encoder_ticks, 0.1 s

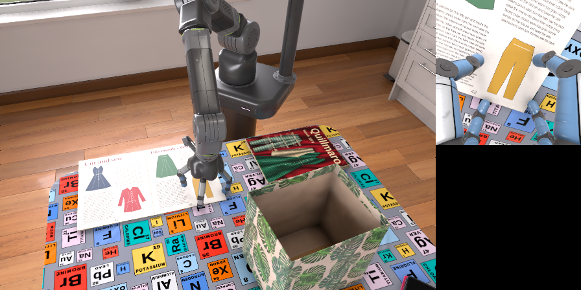R joints 7 46 35 92 144 -59 110, 514 139 22, -5 -12 -99, -37 92 -9, 103, tips 0 -58 147, 58 0 147, 0 61 147, -59 0 146. Camera 1099 506 817, -65 -35 -67, -48 88 0
2131,2572,2448,3092,3692,1374,3296,103,0,-58,147,58,0,147,0,61,147,-59,0,146

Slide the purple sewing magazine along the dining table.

2189,2556,2442,3104,3690,1378,3241,86,0,-58,147,57,0,147,0,55,147,-58,-1,146
